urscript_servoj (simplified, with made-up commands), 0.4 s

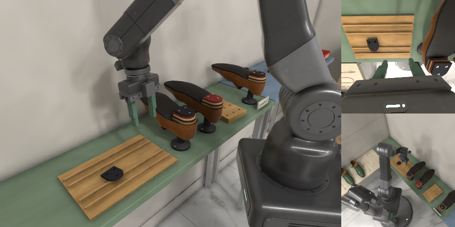R joints 7 33 100 4 52 24, 452 -105 166, -8 6 -99, -57 -83 -1, 59. Torso joints 508. Camera 305 464 519, 10 -86 -50, -99 -12 0
servoj([0.1299, 0.5843, 1.7405, 0.0662, 0.9062, 0.4272])
rq_move(118)
set_torso([0.508])

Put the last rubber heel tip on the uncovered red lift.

servoj([0.0017, 0.7637, 1.5765, 0.1217, 0.9094, 0.4998])
